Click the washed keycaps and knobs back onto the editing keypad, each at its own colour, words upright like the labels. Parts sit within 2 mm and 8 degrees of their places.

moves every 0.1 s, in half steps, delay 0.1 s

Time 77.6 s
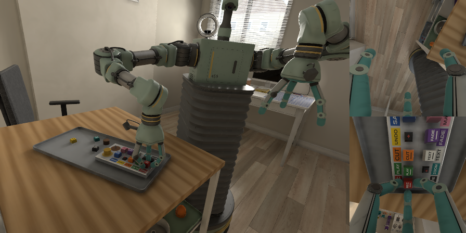C521 R488593381500600500577500563026t500478647i520512647m485509645e439519429 L588535377500600500401500483142t500582647i571459647m429459647e642484423

Rm496502502
hold
hold
R500480502
R500464504t500505500i496497500m504498500
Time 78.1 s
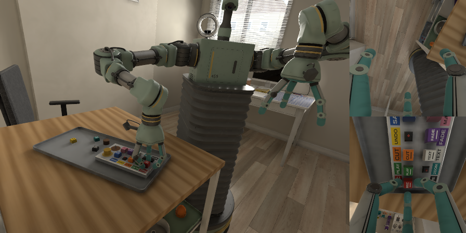C521 R488593381500600500577500564030t500477647i520512647m480511647e439519429 L588535377500600500401500483142t500582647i571459647m429459647e642484423

R498460504t500506500
R498472506t500506500i495497500m505497500
R496486504t500506500i495497500m505497500
R494496506t500506500i495497500m505497500
R494502506t500506500i495497500m505497500
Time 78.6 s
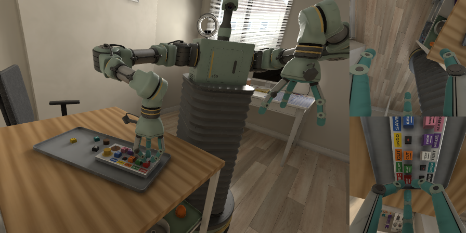C521 R487588381500600500577500564014t500486647i514508647m487507647e438516430 L588535377500600500401500483142t500582647i571459647m429459647e642484423

R496504506t500506500i495497500m505497500
R498506504t500506500i495497500m505497500
R500506502t500506499i495497499m505497499
R500510502i494497499m505497499
R502514502i496498498m504498498
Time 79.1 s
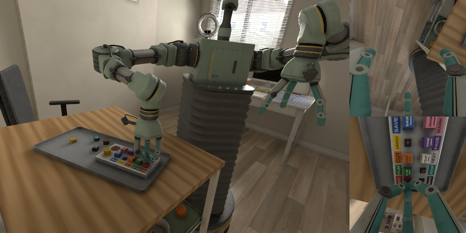C521 R487590382500600500577500564000t500493647i508505647m493505647e438517431 L588535377500600500401500483142t500582647i571459647m429459647e642484423

R502520502t500505498i495497497m506497497
R502530504t500509495i490494493m511494493
R500530506t500513492i484491489m516490489
Rt500514492i484490489m516489489
hold
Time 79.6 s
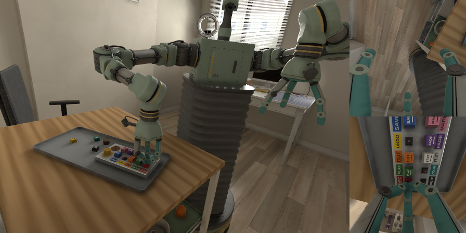C521 R487591381500600499577501563000t500495646i506504646m494505646e438518431 L589535378500600500401500483142t500582647i571459647m429459647e642484422

hold
R500502506t500524484i472483476m528482476
R496478510502498500500t500529478i466479466m534479466
R483468520502488500500t500519486i475485478m525484478
R465462535500476500500t500498496i496497494m503497494
R436474560500458500500t500483501i513507501m487506501
